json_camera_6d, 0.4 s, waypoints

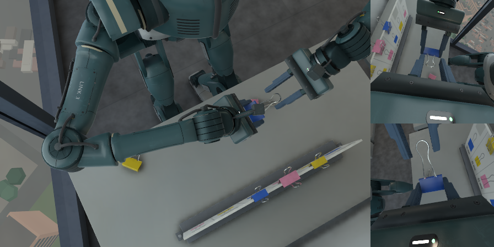R 177 -27 850, 61 -16 77, 47 86 -20, 50. L 221 -66 798, -63 49 60, -47 -86 22, 37. Base. Camera 1003, 1 -24 -97
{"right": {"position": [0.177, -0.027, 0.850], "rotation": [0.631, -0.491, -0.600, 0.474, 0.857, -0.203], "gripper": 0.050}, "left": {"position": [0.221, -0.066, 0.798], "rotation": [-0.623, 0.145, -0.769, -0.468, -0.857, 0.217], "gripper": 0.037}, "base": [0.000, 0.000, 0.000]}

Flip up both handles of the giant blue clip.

{"right": {"position": [0.177, -0.027, 0.850], "rotation": [0.631, -0.491, -0.601, 0.474, 0.857, -0.203], "gripper": 0.041}, "left": {"position": [0.221, -0.066, 0.797], "rotation": [-0.623, 0.146, -0.769, -0.468, -0.857, 0.217], "gripper": 0.021}, "base": [0.000, 0.000, 0.000]}
